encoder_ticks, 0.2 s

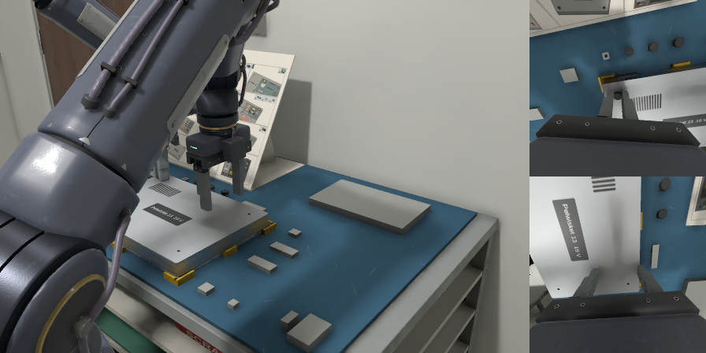R joints -20 56 15 79 -35 61 -39, 501 39 71, 1 0 -100, 100 0 1, 70. L joints -4 41 -11 89 -17 50 -8, 522 245 53, 0 0 -100, -26 -97 0, 14. Torso joints 531. Base. Camera -31 -531 431, 69 61 -39, 66 -75 -2
1817,2687,2220,2944,1652,2747,1605,70,1997,2515,1921,3062,1860,2616,1954,14,531,0,0,2048

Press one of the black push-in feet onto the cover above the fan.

1817,2688,2220,2942,1653,2748,1603,70,2002,2527,1920,3063,1859,2601,1953,0,530,0,0,2048
